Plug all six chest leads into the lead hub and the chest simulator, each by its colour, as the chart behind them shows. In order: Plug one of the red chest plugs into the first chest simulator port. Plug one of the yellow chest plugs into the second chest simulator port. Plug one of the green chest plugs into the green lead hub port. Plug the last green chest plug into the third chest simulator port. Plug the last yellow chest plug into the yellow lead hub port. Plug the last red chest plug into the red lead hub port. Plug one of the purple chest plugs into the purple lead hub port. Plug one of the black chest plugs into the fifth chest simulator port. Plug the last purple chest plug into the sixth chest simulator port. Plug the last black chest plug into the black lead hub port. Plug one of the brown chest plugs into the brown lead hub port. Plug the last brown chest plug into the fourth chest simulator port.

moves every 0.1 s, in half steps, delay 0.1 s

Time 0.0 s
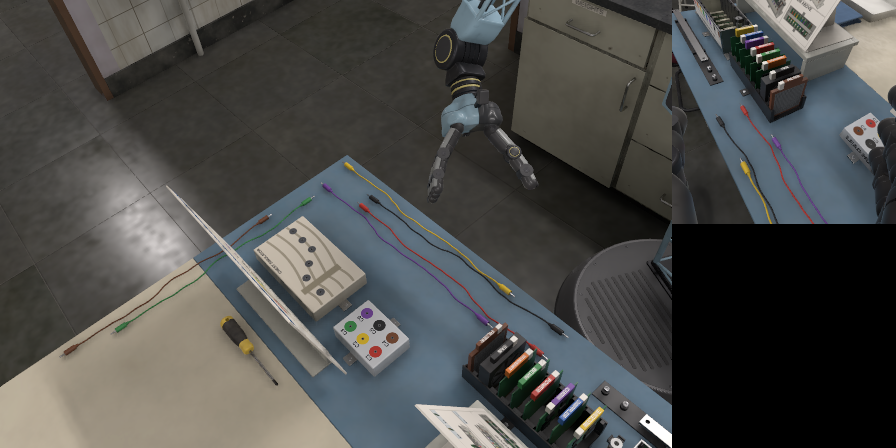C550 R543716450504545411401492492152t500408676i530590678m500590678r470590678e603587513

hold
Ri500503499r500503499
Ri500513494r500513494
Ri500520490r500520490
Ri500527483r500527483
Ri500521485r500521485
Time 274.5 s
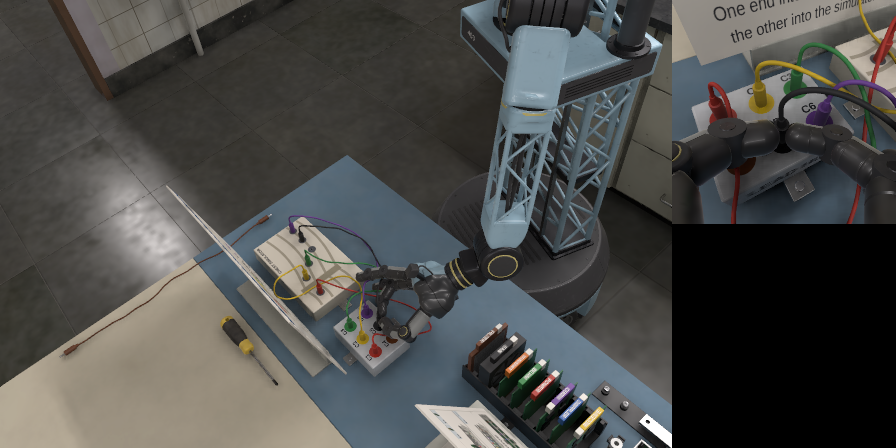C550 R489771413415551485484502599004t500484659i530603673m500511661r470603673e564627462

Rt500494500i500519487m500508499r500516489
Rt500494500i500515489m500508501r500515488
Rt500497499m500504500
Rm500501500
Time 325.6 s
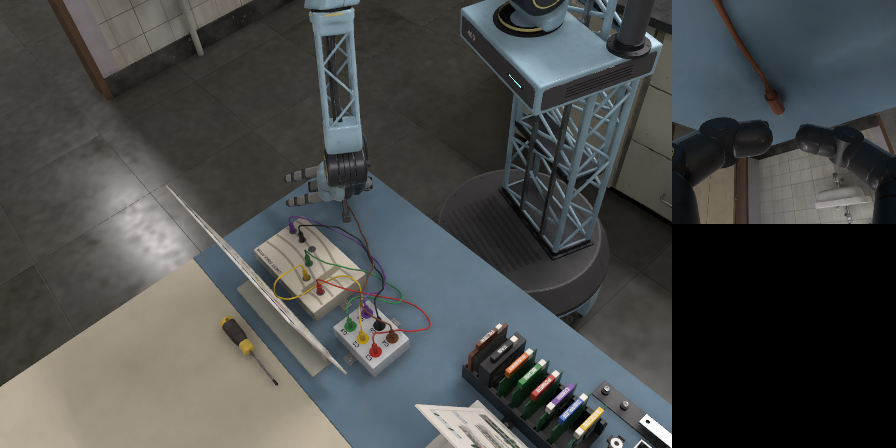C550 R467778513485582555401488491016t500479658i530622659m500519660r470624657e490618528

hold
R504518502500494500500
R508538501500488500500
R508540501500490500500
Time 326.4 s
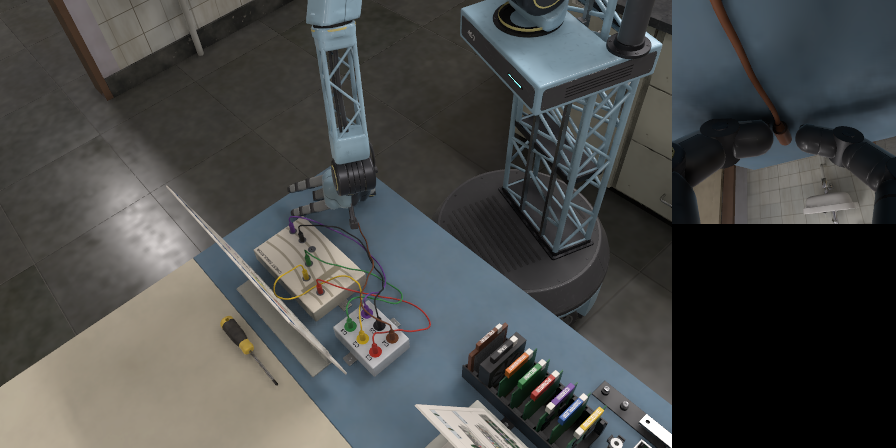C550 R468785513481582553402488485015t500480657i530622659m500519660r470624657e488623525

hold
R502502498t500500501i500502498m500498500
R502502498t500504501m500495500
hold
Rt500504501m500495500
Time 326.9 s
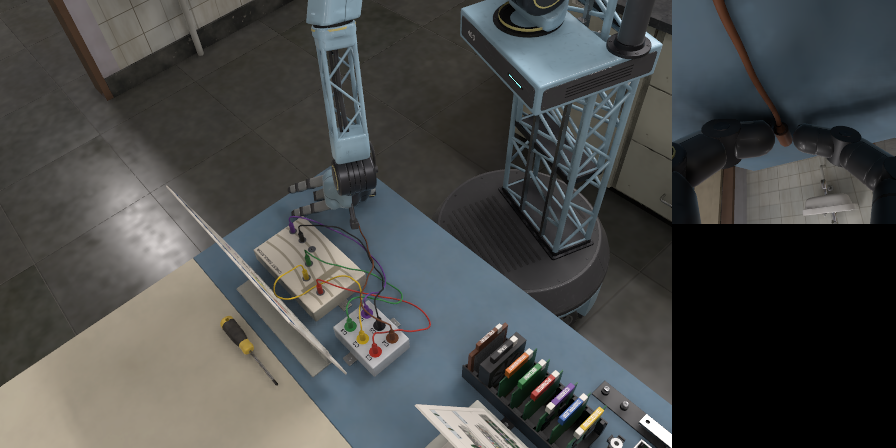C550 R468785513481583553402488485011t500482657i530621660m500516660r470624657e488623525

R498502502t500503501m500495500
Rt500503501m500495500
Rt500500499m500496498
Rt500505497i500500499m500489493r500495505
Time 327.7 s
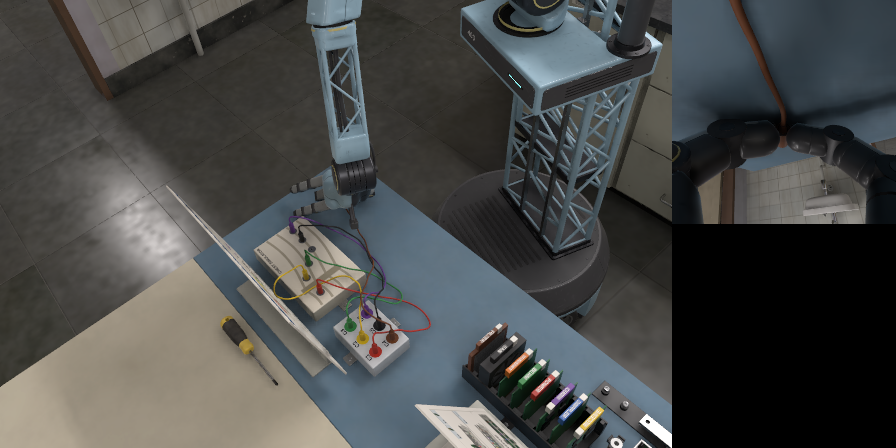C550 R468785513481583553402487485004t500484657i530616665m500512660r470617663e488623525

Ri500493505r500492506
R500502500502500500500i500492505r500492505
hold
R502502502i500492505r500496502
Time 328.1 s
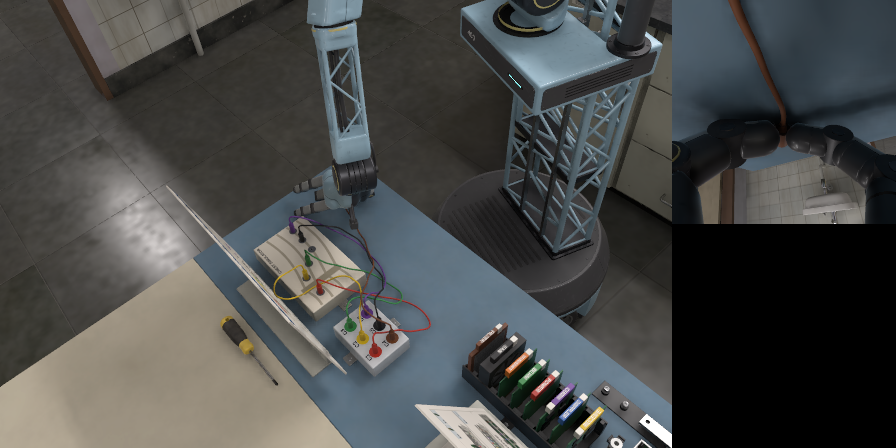C550 R468785513480582553402487485004t500484658i530613666m500512660r470607671e488623524

R502498502i500492505r500494503
R502472500500504500500
R500440494498512504500i500492505r500494503
R495418482497520512500i500492505r500495502
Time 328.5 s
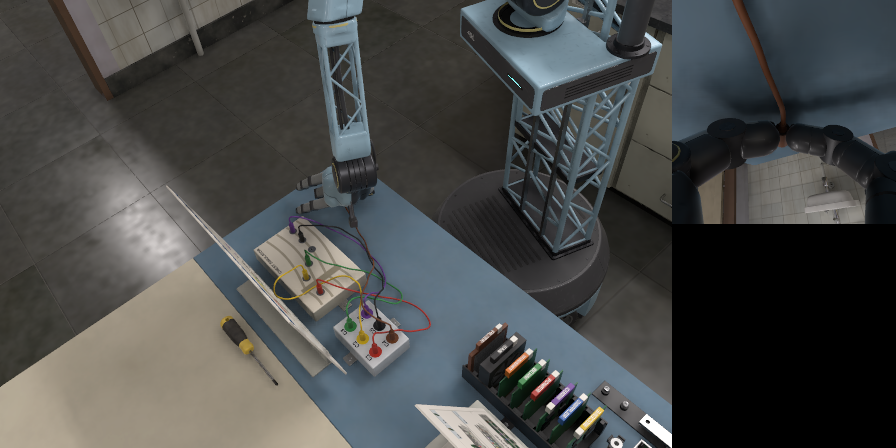C550 R468779512481582553402485489004t500484658i530606671m500512660r470600674e491618526

R490414473497524518500t500512493i500492504m500482488r500495502
R488422465493526522500m500480487r500496502
R486432463492526527500
R486446465488524527500t500513492i500496501
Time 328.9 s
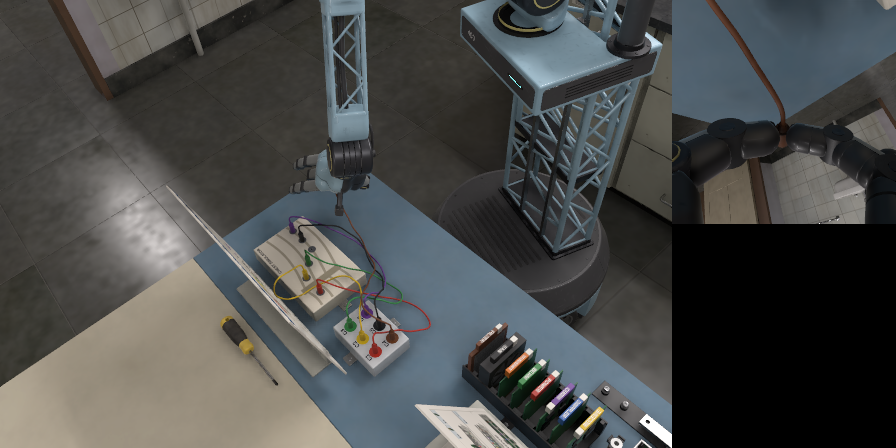C550 R466762505477582553406468508004t500484658i530598675m500512660r470595676e499606526

R487458461486520527500
R489468461482516527500
R490474463480514527500
R490482465476514528500
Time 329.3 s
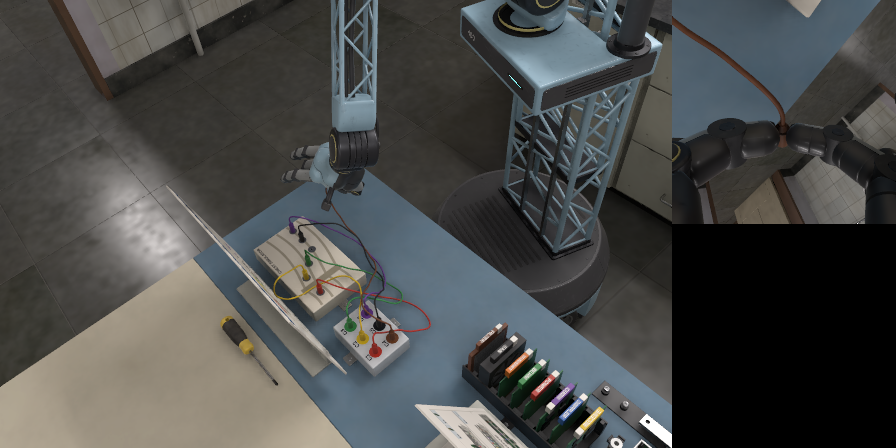C550 R463755498469582547414454524004t500484658i530594676m500512660r470595677e504601525

R490488465474512526500
R490492465473512524500
R492494466471510524500
R492496468471510522500
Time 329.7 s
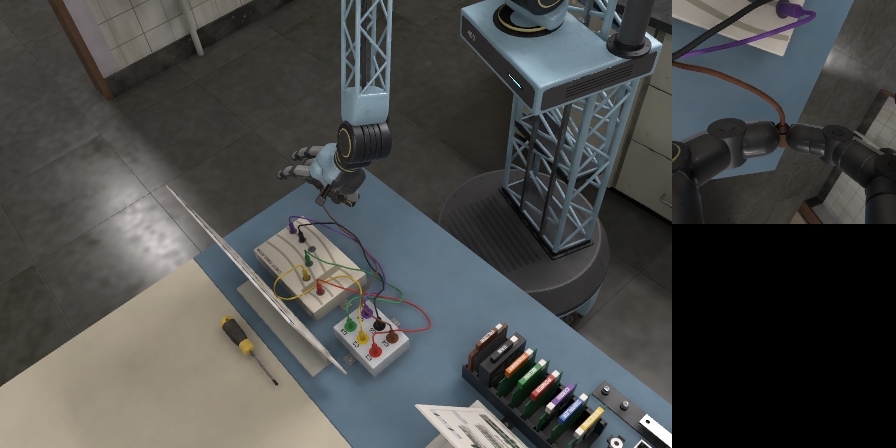C550 R460753489455583533429445543004t500484658i530594676m500512660r470595677e512596523

R492496470469510522500
R492496470469510520500
R494496470469508520500t500512493i500500501m500482488
R494496472467508518500t500513492m500480487
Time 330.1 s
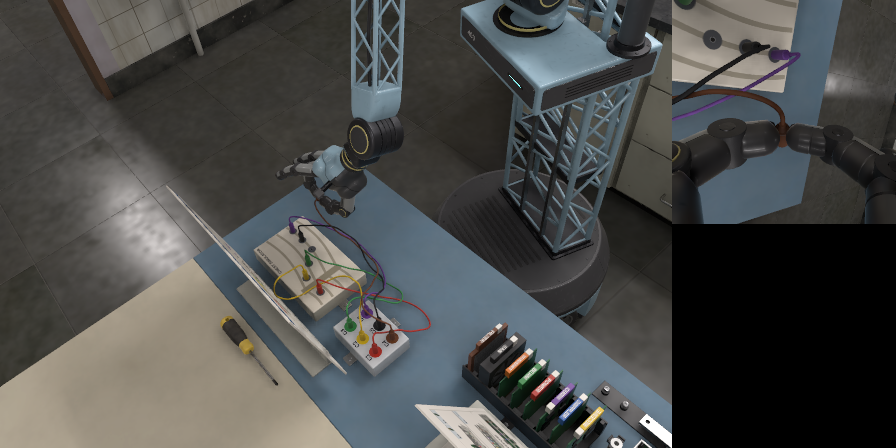C550 R458752482445581518441446561004t500484658i530595676m500512660r470595677e516593521

R492498472465510518500
R490500477467510518500
R492502476467510516500
R492504476465510514500
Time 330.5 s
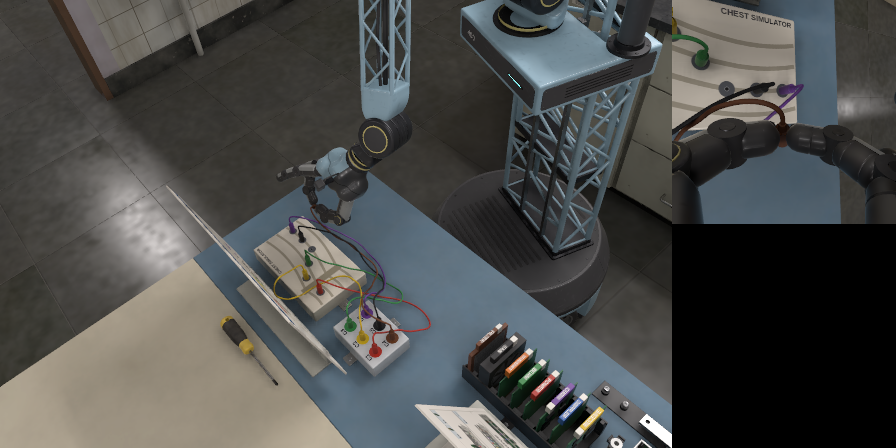C550 R456752477437577505452455575004t500484658i530594677m500512660r470595677e516593520

R490506477465510514500
R491510479465510514500
R493514478465510514500
R491520481465510514500m500479486
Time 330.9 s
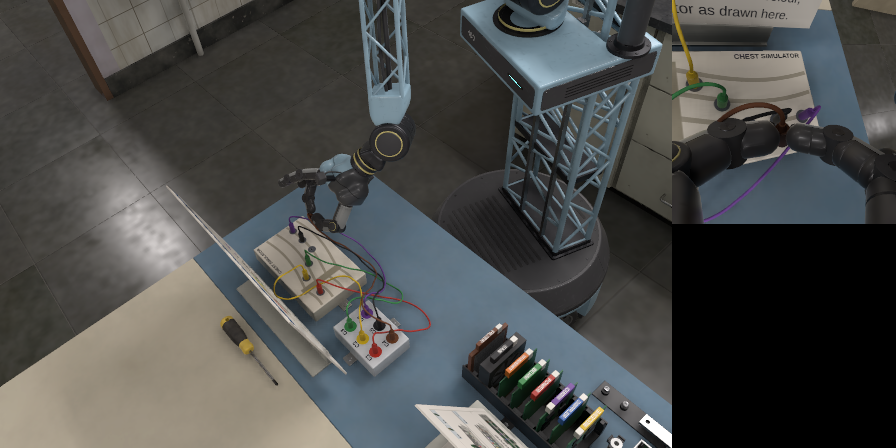C550 R454754471428569490463474589004t500484658i530594677m500512660r470595677e509599521

R489524481465510514500
R487532485467510512500
R487538489469510510500
R490538493475510510500
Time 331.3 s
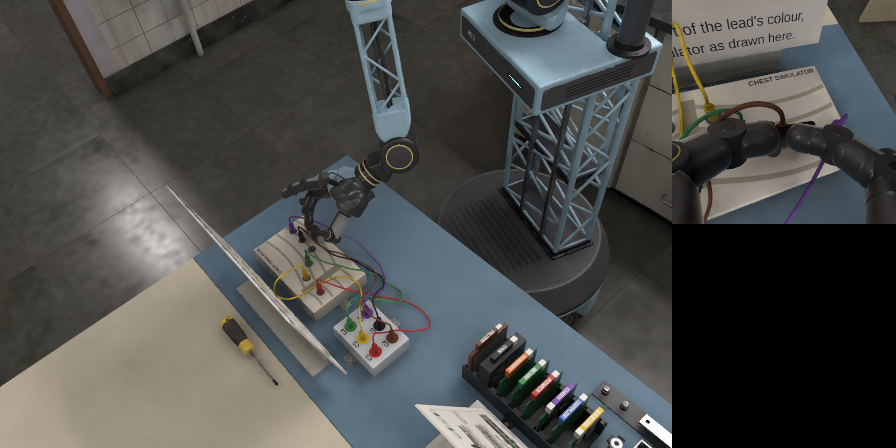C550 R452759467422560482471492595004t500484658i530594677m500512660r470595677e501607521

R492530495480506507500
R496516496488502505500
R498506500t500510494i500499500m500483490r500499500
Rt500507496i500498500m500489494r500498501
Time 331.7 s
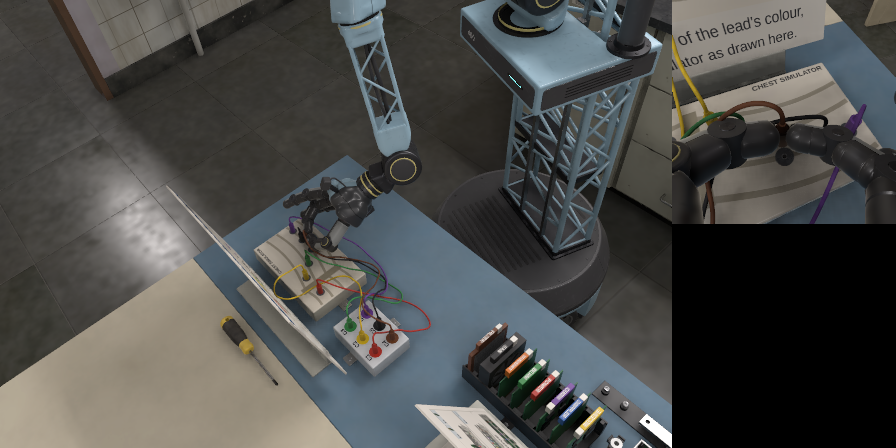C550 R450764466419554478475502597004t500484658i530594677m500512660r470594677e494618520

Ri500499500r500499500
Ri500509496r500509496
Ri500513494r500513494
Ri500512493r500512493
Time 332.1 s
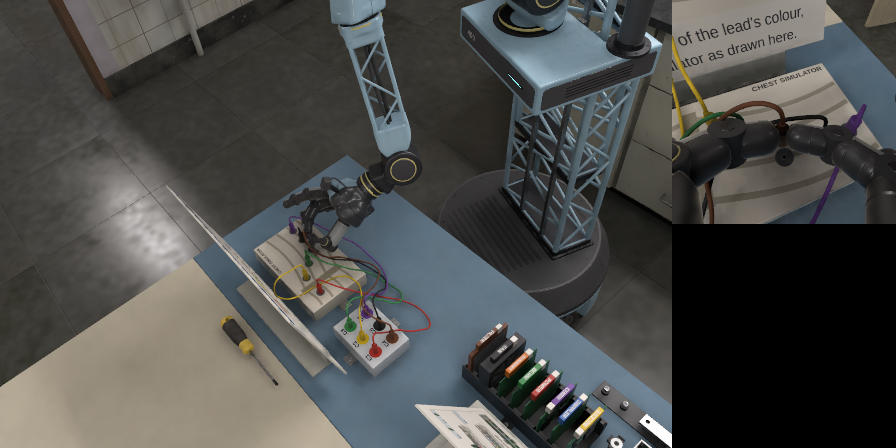C550 R450764466419554478475502597004t500484658i530598675m500512660r470598675e493618520

Ri500512493r500512493
Ri500512492r500512492
Ri500512492r500512492
Ri500511491r500510492
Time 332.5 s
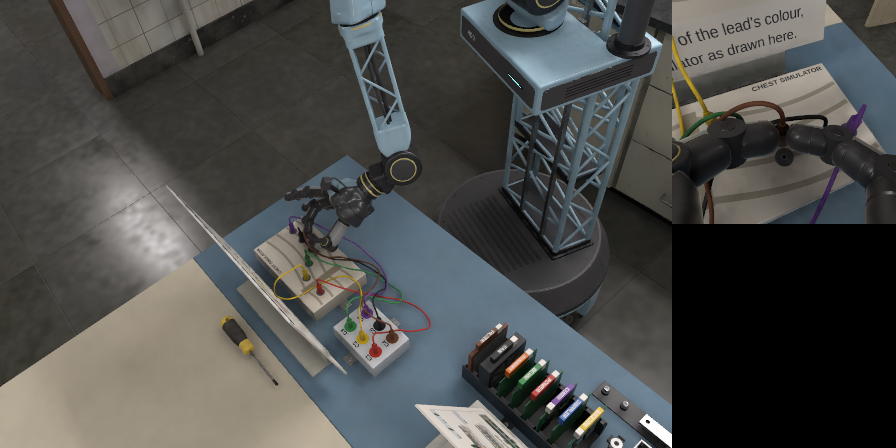C550 R450764466419554478475502597004t500484658i530613666m500512660r470614666e493618520

Ri500510492r500508493
hold
hold
R504512502
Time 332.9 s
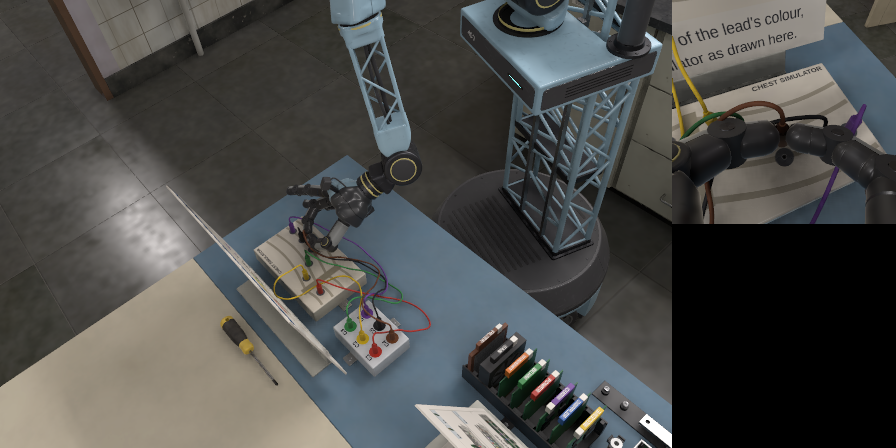C550 R450764466419554478475502597004t500484658i530624657m500512660r470619662e493618520

R508522505498500500500
R506518504
hold
hold
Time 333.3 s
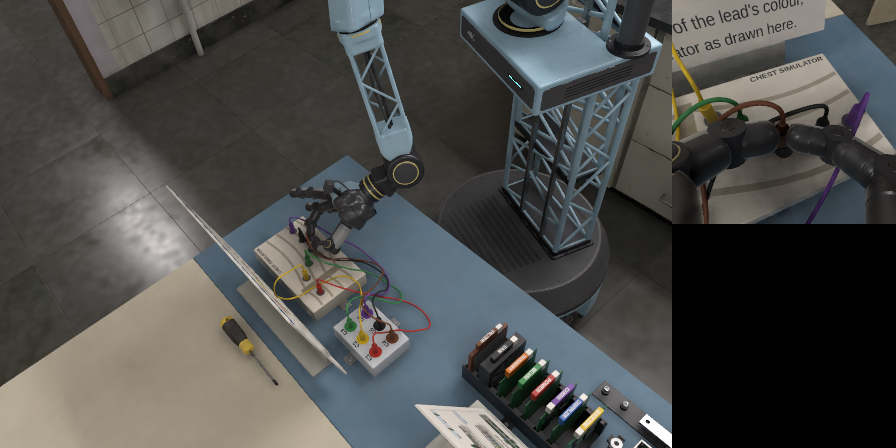C550 R452767466419554477475503597004t500484658i530625657m500512660r470619662e492621519

hold
hold
R500504500
R500508500
R500512500
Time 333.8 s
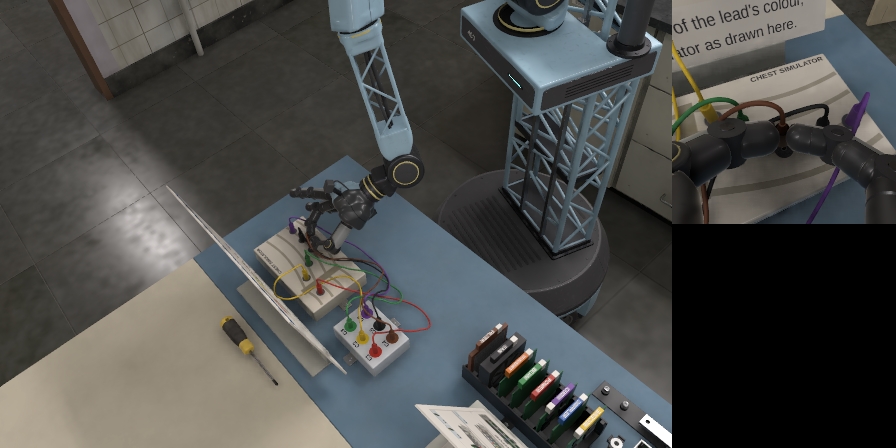C550 R452768466419554477475503597004t500484658i530625657m500512660r470619662e492621519

R502512500
R502512500498500500500
R500512500
R500510500
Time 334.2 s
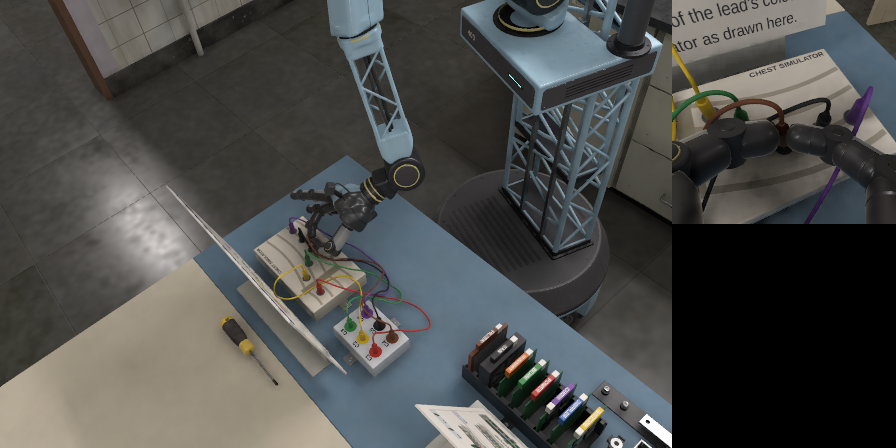C550 R452770466419554477475503597004t500484658i530625657m500512660r470619662e491623518

hold
hold
hold
Rt500498500m500504500r500505496
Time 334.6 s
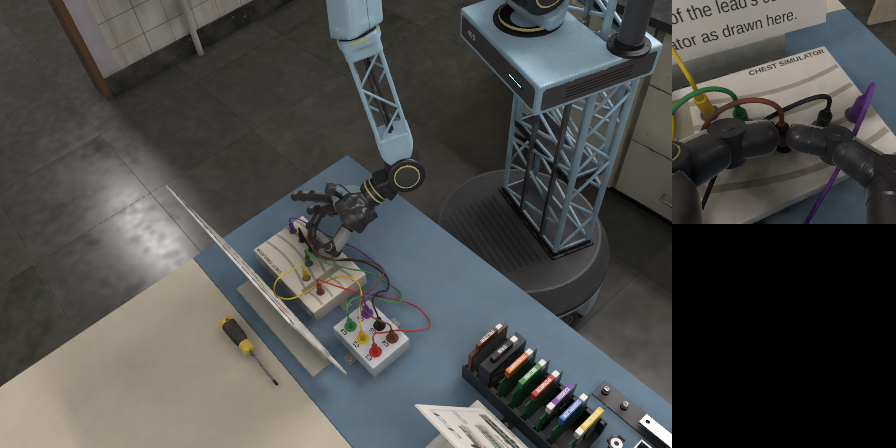C550 R452770467419554477475504597004t500484658i530625657m500512660r470619662e490624518

Rt500494500m500509499
Rt500492500m500510499
Rt500495500m500506500r500504496
Rt500497500m500501501r500503497
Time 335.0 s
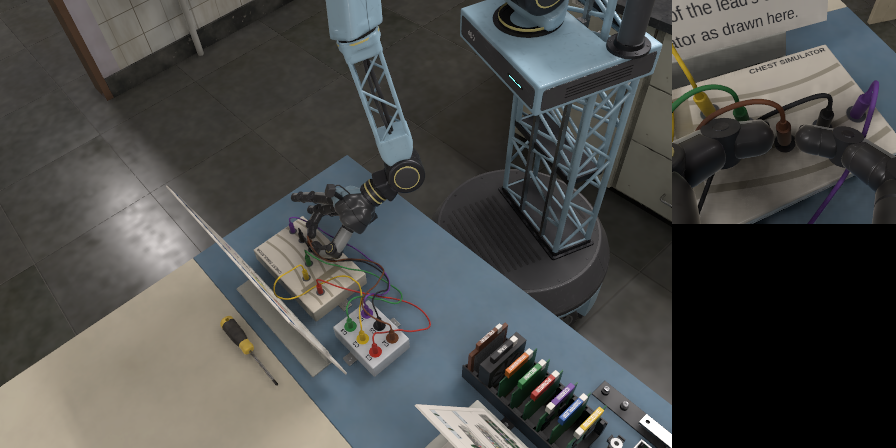C550 R452771466419554477475504597017t500479658i530625657m500520659r470622659e490625518

Rr500503497
R498500500502500498500r500504496
R494502498505500492500m500499500
R492502497507500490500
R492502497507500490500t500500501
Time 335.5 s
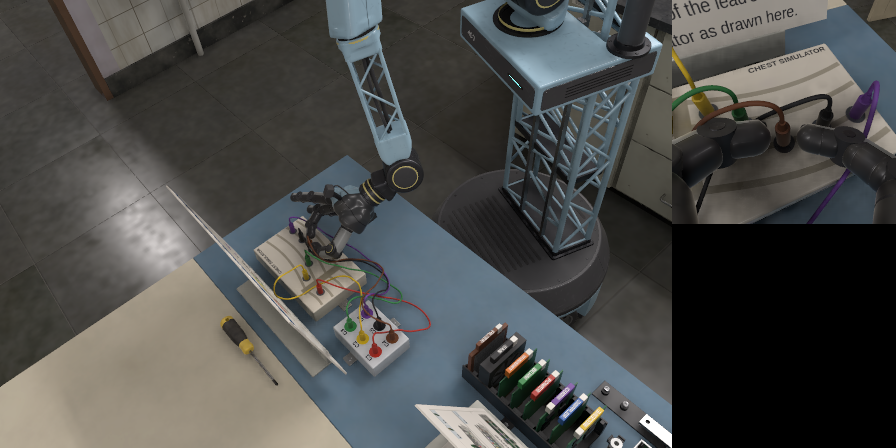C550 R451771466421557478475502597018t500478658i530625657m500519660r470622659e491623519

R496502498505500492500
R498500500
Rt500501500
hold
